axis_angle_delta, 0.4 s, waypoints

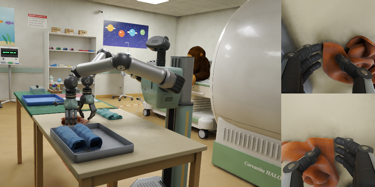R 542 -38 836, 0 0 -100, -85 52 0, 31, tips 0 -25 145, 23 23 147, 0 23 146, -23 23 146. L 653 85 834, -1 0 -100, -6 -100 0, 30, tips 0 24 145, 23 -23 147, 0 -23 147, -23 -23 146. Base. Camera 807 1523 1233, -37 -92 -15, -93 37 5

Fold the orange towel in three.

right position: 0.4 -0.2 -1.3; rotation: 0.07 -0.11 0.99 0.4; gripper: 3.1; thumb: 0.0 0.0 0.0; index: 0.0 0.0 0.0; middle: 0.0 0.1 0.0; ring: 0.0 -0.1 0.0
left position: 0.0 -0.2 -1.4; rotation: 0.72 0.57 0.39 0.2; gripper: 3.1; thumb: 0.0 0.0 0.0; index: 0.0 0.0 0.0; middle: 0.0 0.0 0.0; ring: 0.0 0.0 0.0
base: 0.0 0.0 0.0
